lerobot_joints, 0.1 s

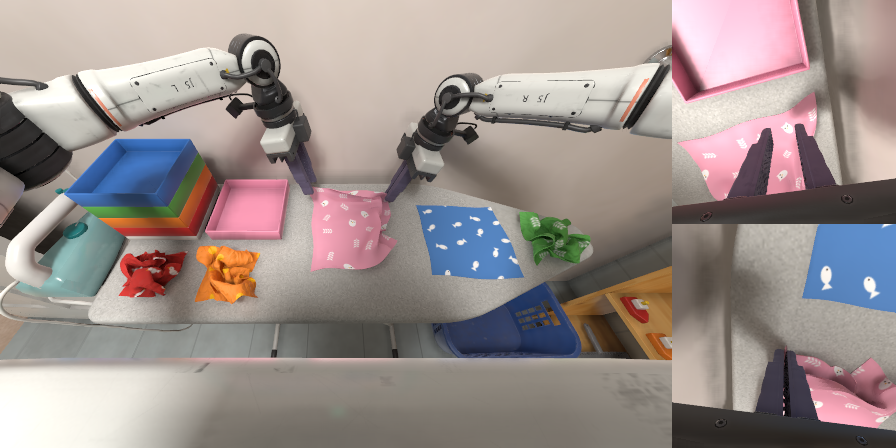R joints 99 33 -115 80 -66 62 -51, 540 -142 910, 0 26 -97, -100 0 0, 3. L joints 89 24 -88 77 -83 81 -44, 533 65 958, -1 -22 -97, 99 -11 1, 30. Torso joints 387. Base. Head 0 55. Camera 142 0 1345, 57 0 -82, 0 -100 0
{"right_j1.pos": 99.4, "right_j2.pos": 32.6, "right_j3.pos": -114.8, "right_j4.pos": 80.2, "right_j5.pos": -66.5, "right_j6.pos": 62.2, "right_j7.pos": -50.8, "right_grip.pos": 2, "left_j1.pos": 88.8, "left_j2.pos": 24.4, "left_j3.pos": -88.4, "left_j4.pos": 77.4, "left_j5.pos": -82.8, "left_j6.pos": 81.0, "left_j7.pos": -44.3, "left_grip.pos": 23, "t1.pos": 387.1, "forward.pos": 0.0, "left.pos": 0.0, "turn_left.pos": 0.0, "pan.pos": 0.0, "tilt.pos": 54.9}

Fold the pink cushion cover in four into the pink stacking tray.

{"right_j1.pos": 99.3, "right_j2.pos": 32.5, "right_j3.pos": -114.8, "right_j4.pos": 80.1, "right_j5.pos": -66.5, "right_j6.pos": 62.1, "right_j7.pos": -50.8, "right_grip.pos": 4, "left_j1.pos": 90.1, "left_j2.pos": 23.3, "left_j3.pos": -88.7, "left_j4.pos": 79.5, "left_j5.pos": -82.8, "left_j6.pos": 83.6, "left_j7.pos": -48.6, "left_grip.pos": 23, "t1.pos": 387.0, "forward.pos": -0.2, "left.pos": 0.1, "turn_left.pos": 0.0, "pan.pos": 0.0, "tilt.pos": 54.9}
